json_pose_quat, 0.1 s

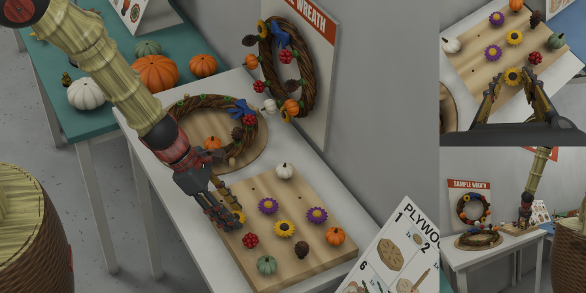R 572 9 31, 50 -21 -84, -38 -92 1, 45. Base. Camera 399 -929 1151, 12 71 -69, 98 -19 -3
{"arm": {"position": [0.572, 0.009, 0.031], "rotation": [0.059, 0.941, -0.186, 0.277], "gripper": 0.045}, "base": [0.000, 0.000, 0.000]}

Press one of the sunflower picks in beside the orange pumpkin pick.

{"arm": {"gripper": 0.036}}
